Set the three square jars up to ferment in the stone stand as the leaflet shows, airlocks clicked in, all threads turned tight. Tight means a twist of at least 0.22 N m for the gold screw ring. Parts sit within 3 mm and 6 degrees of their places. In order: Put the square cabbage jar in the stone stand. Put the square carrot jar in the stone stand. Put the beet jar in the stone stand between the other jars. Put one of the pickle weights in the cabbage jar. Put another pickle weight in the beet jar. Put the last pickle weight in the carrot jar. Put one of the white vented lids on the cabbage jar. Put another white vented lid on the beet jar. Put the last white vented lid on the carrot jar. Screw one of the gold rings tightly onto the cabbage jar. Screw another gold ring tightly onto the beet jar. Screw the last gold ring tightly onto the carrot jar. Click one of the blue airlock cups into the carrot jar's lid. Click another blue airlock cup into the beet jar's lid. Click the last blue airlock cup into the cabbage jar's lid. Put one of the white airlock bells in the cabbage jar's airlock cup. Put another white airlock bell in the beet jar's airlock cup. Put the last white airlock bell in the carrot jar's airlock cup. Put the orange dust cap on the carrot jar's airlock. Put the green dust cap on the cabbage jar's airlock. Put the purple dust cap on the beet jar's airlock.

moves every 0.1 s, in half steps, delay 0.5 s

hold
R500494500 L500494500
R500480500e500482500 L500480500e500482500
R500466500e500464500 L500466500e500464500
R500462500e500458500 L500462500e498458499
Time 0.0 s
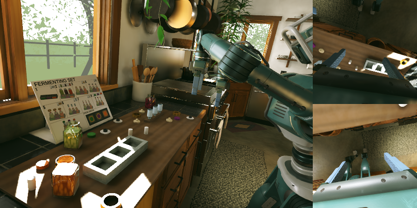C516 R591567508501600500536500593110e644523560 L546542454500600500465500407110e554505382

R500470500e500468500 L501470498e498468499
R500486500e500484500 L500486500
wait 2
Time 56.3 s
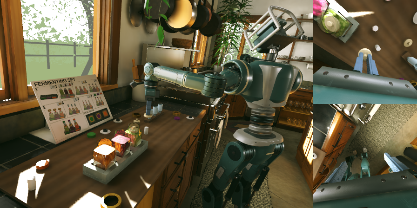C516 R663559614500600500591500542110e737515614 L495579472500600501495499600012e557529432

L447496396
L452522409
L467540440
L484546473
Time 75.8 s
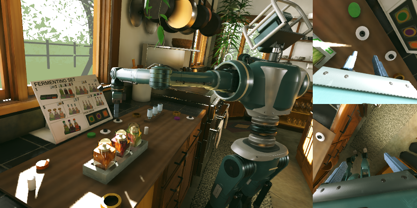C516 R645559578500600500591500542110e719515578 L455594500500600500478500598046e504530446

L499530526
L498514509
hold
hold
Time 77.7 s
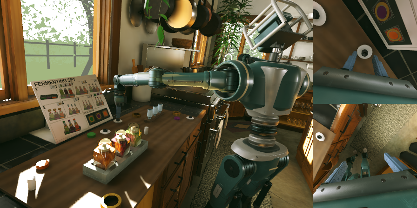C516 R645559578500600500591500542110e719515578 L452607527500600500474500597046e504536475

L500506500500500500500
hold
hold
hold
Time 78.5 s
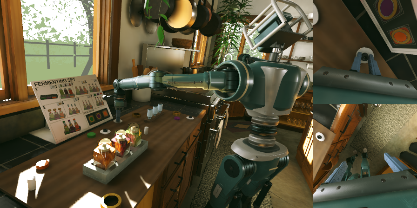C516 R645559578500600500591500542110e719515578 L452613527500600500474500597020e505539478

L536432409
L540440395
L542446391
L544448390
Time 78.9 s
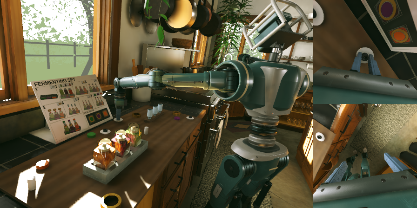C516 R645559578500600500591500542110e719515578 L454607523500600500474500597020e504535471

L544450390
L543450389
L543450389
Re500498500 L543450389e563506406
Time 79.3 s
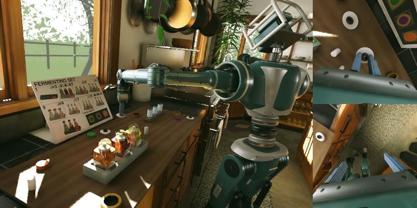C516 R645559578500600500591500542110e719515578 L462593502499600500474500597020e505529442

L543452389e567508413
L543466389e572506422
L539482396e570504434
Re499502502 L528506424e556508453
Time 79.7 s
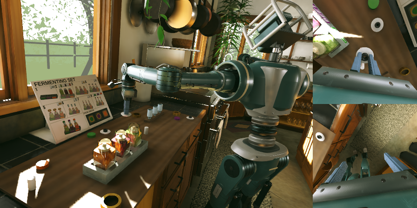C516 R645559578500600500591500542110e719515578 L472582479499600500474500597020e516527418

L517528456
L506524484
hold
L500500500
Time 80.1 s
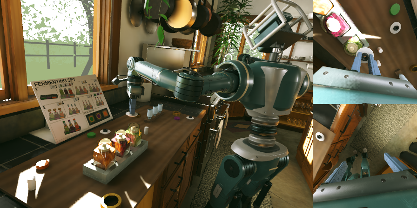C516 R645559578500600500591500542110e719515578 L481575455499600500474500597020e531529401

hold
hold
hold
hold
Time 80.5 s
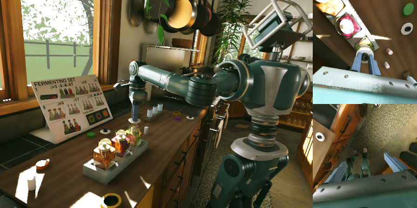C516 R645559578500600500591500542110e719516578 L483579450500600499474500597020e536530398

L498502499
L498506496
L500508494
L500510497
L500512500
L500512500
L500512500
L500512500
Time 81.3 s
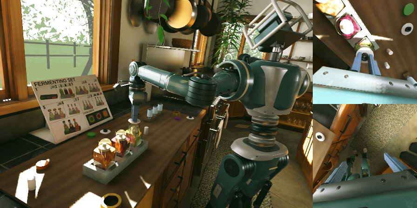C516 R645559578500600500591500542110e719516578 L483580449500600500474500597020e536530397

L500510500
L500512500
L498512499
L498500499
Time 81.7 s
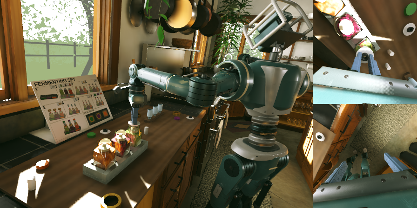C516 R645559578500600500591500542110e719516578 L483582449500600499474500597020e536530397

hold
hold
hold
hold
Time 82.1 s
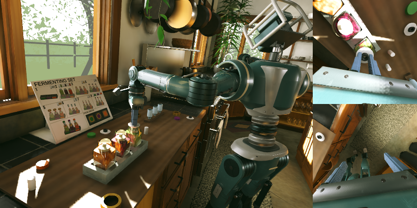C516 R645559578500600500591500542110e719515578 L483584449500600500474500597020e536529397

hold
L498500499500500500514
hold
hold
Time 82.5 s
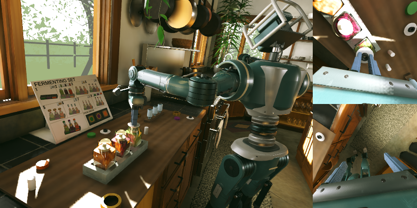C516 R645559578500600500591500542110e719516578 L483584449500600500474500597020e536529397

hold
L505492504
L511468512501502498500
L522454530501504498500
L544468565500510500500
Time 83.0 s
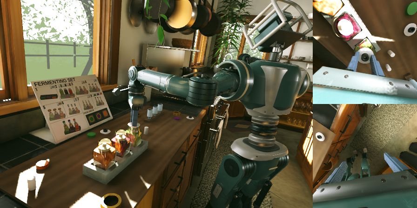C516 R645559578500600500591500542110e719516578 L483584449500600500474500597034e536529397

L565492590500514500500e473500519
L573510600500516500500e464504530
L574520601501518498512e456502539
L573522600501518498500e447498552
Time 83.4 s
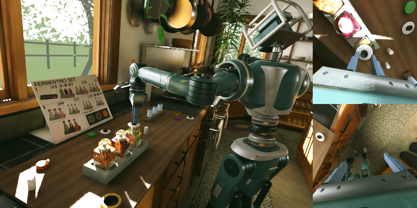C516 R645559577500600500591500542110e719515578 L485578452500600500476500597034e536529398

L573524600500520500500e441496562
L571524601500520500500e437496575
L573524600501522498500
L573524600501522498500
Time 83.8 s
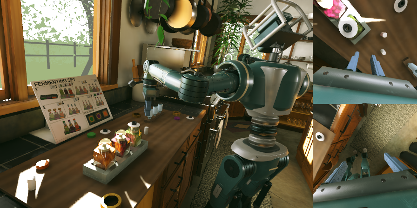C516 R645559578500600500591500543110e719516578 L500579473500600500487500599039e528529404

L573524600501522498500
L571524598501522498500
L573524600500524500500
L573522600500524500500
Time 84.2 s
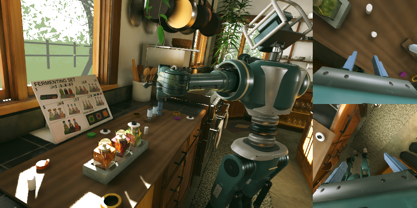C516 R645559578500600500591500542110e719515578 L515584495500600500502500600046e515528420

L571522601503522500500e490506637
L571524601503522500500e504504636
L571522598502522501500
L573522600500520500500
